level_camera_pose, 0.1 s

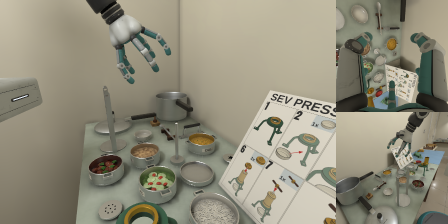R -68 37 585, 49 84 26, 77 -28 -57, 138, tips 0 -79 148, 72 -24 148, 45 61 148, -45 61 148, -72 -24 148. Base. Camera 373, -1 33 95, 100 2 0
R483509396549584526577472443138t500500500i500500500m500500500r500500500l500500500 B500500500

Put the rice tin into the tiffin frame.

R490515386553580529582461458135t500502499i499501499m499499498r501499498l501501499
